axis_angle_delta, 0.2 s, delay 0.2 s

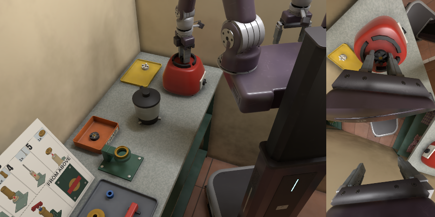R 244 -85 280, 0 0 -100, 0 100 0, 94. L 381 307 155, 2 -1 -100, -95 -30 -2, 36. Base. Camera -675 501 899, 71 -6 -71, -12 -99 -4

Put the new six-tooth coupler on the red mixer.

right position: 0.0 0.0 0.0
left position: 0.4 -0.3 -0.2; rotation: -0.95 -0.30 -0.07 0.4; gripper: 2.6
base: 0.0 0.0 0.0
